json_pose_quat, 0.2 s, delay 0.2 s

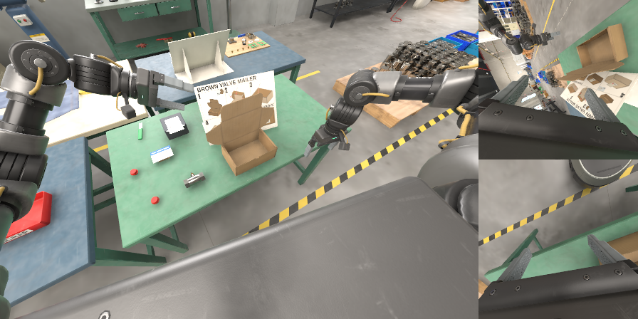R 405 -475 159, 0 0 -100, 0 100 0, 110. L 572 1 409, -7 -89 -44, 48 36 -80, 110. Base. Camera 117 -22 718, 52 -17 -84, -31 -95 0
{"right": {"position": [0.405, -0.475, 0.159], "rotation": [0.001, 0.000, -1.000, -0.001], "gripper": 0.110}, "left": {"position": [0.572, 0.001, 0.409], "rotation": [0.102, 0.230, 0.818, -0.517], "gripper": 0.110}, "base": [0.000, 0.000, 0.000]}

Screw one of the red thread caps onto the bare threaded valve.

{"right": {"rotation": [0.001, 0.000, -1.000, 0.000]}, "left": {"position": [0.537, 0.034, 0.377], "rotation": [0.078, 0.285, 0.845, -0.446]}}
